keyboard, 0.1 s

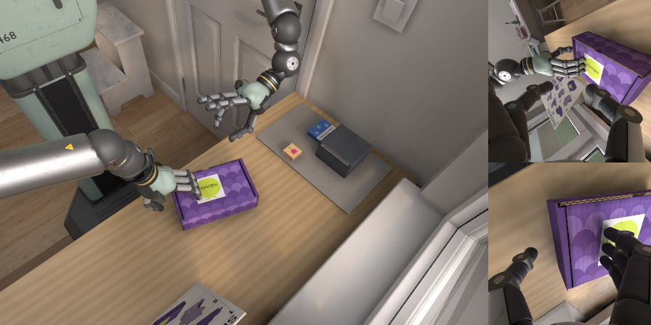R -142 767 398, 33 94 11, 87 -35 34, 92, tips 0 -56 145, 23 54 146, 0 54 146, -23 53 147. L -14 644 538, -64 47 -60, 58 81 2, 46, tips 0 32 145, 23 -102 129, 0 -31 147, -23 -102 129. Base. Camera 1608, 4 83 56, 100 -5 0

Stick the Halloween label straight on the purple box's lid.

R> d1 r3 w1 j1 z5 thumb 0 -1 0 index 0 2 0 middle 0 2 0 ring 0 3 0
